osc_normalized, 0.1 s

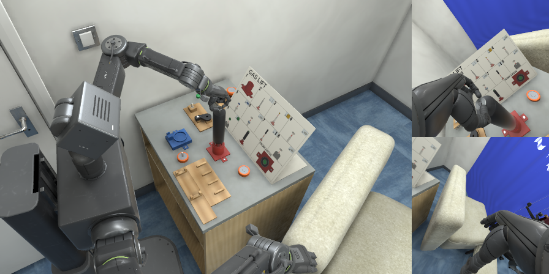R 466 -326 1046, 0 0 -100, 100 0 0, 81, tips 13 -10 103, 18 89 104, 3 90 105, -11 90 102, -24 88 86. L 497 281 1013, 2 -10 -99, -98 -18 -1, 9, tips 15 -23 91, 15 -54 92, 5 -37 53, -9 -35 47, -18 -35 43. Base. Camera 191 -519 1865, 19 61 -77, 95 -31 -1

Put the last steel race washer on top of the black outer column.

[0.000, 0.000, 0.000, 0.000, 0.000, 0.000, -1.00, 0.000, 0.000, 0.000, 0.000, 0.000, 0.000, 0.000, 0.000, 0.000, 0.000, 0.000, 0.000, 0.000, 0.000, 0.000, 0.000, 0.003, -0.011, -0.006, -0.002, 0.001, 1.00, 0.000, 0.000, 0.000, 0.000, 0.000, 0.000, 0.000, 0.000, 0.000, 0.000, 0.000, 0.000, 0.000, 0.000, 0.000, 0.000, 0.000, 0.000]
